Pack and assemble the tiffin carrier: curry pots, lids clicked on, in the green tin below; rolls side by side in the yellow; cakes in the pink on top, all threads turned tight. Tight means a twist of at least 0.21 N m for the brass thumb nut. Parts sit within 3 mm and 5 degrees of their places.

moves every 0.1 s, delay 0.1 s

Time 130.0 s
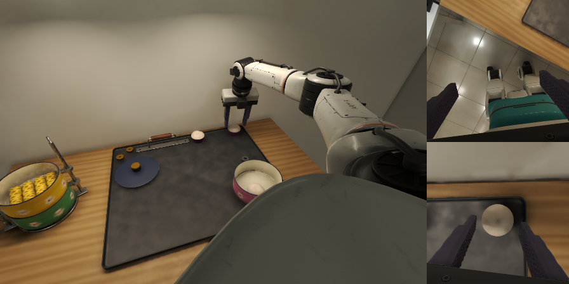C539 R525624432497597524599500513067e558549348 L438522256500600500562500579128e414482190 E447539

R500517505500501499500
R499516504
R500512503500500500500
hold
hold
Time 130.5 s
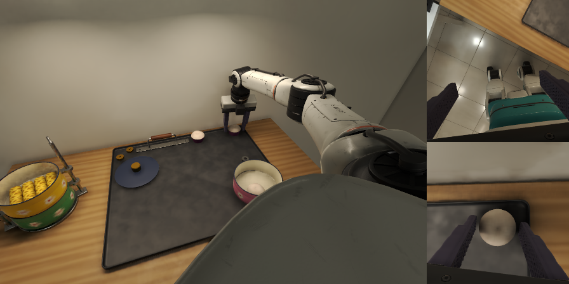C539 R525632434497597523599500512067e553552349 L438523256500600500562500579128e414482190 E447539

R500500500
hold
R500501500500500500486
hold
R500500500
hold
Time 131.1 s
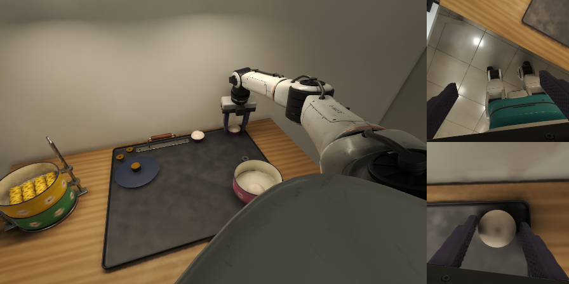C539 R524632434497597523599500512054e553552349 L438522256500600500562500579128e414482190 E447539

hold
hold
hold
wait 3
R500490498
R500481494500498500500
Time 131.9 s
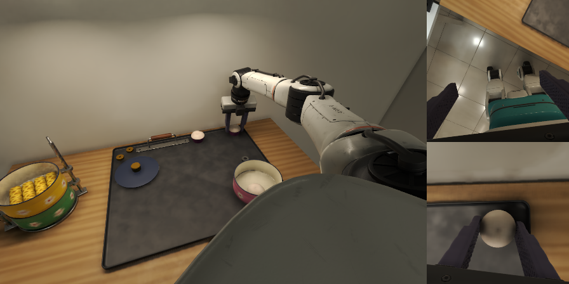C539 R525630433497597523599500512053e554552349 L438523256500600500562500579128e414482190 E447539

R501479483500495500500
R502482470500491500500
R503485458500488500500
R503487449499486500500
R503487445499484500500
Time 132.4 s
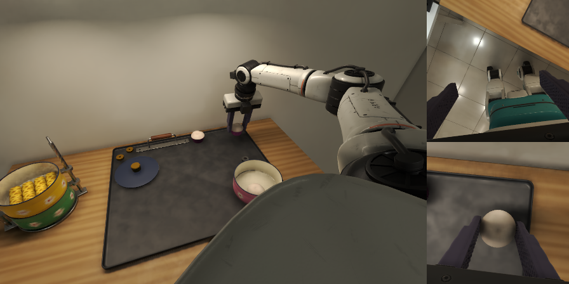C539 R525621416494597524596499529053e577543342 L438522256500600500562500579128e414482190 E447539

R503487446499484501500
R503488446498484501500
R503490446498484500500
R503492445498484500500e527484476
R503494445498484500500e525486475
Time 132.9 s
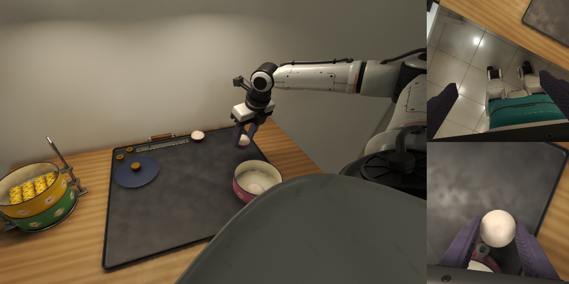C539 R527615387487597521583499556053e595532329 L438522256500600500562500579128e414482190 E447539

R503496448499485500500e520488477
R503499453499487500500
R502500465499490500500
R501501477499493500500
R500500489499496500500
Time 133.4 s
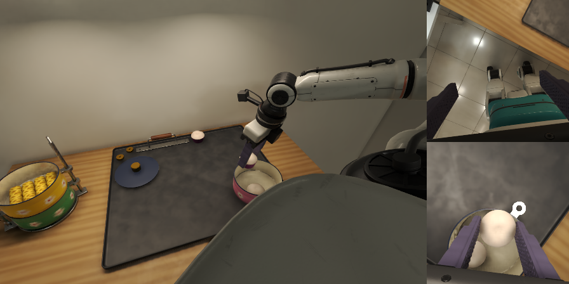C539 R528613366483597517569499572053e603527319 L438522256500600500562500579128e414482190 E447539

hold
hold
hold
R500511500
R500522500
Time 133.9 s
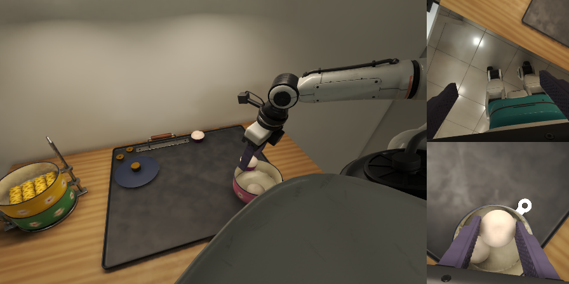C539 R528615365483597516568500573053e603526319 L438522256500600500562500579128e414482190 E447539

R500530500
R500532500
R500527499
R500517500
R500508500
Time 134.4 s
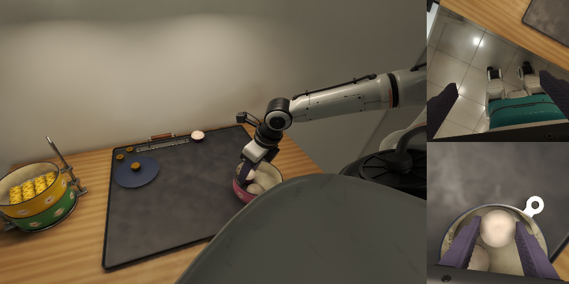C539 R528629364483597516568500573053e599528324 L438522256500600500562500579128e414482190 E447539

R500502500500500500510
hold
R500500500
hold
hold
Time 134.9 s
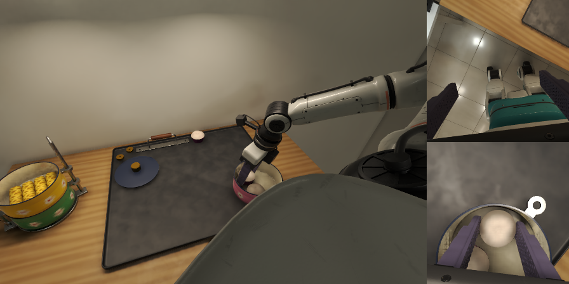C539 R528630365483597516568500573063e599529324 L438522256500600500562500579128e414482190 E447539

hold
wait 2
R500489500
R500477500
R500466500e511496487
R499462501500500500504
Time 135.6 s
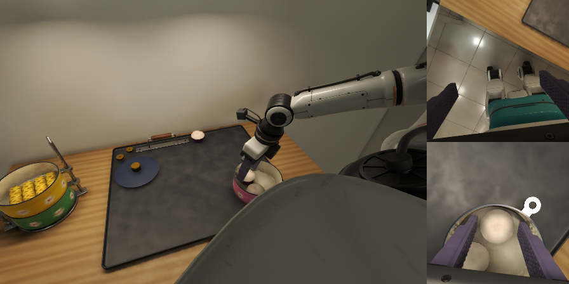C539 R528621365483597516568500573063e602527321 L438522256500600500562500579128e414482190 E447539

R494473508499501500500
R487488517499503500500
R477500529499505500500
R470506538500507500500
R467508542501508500500
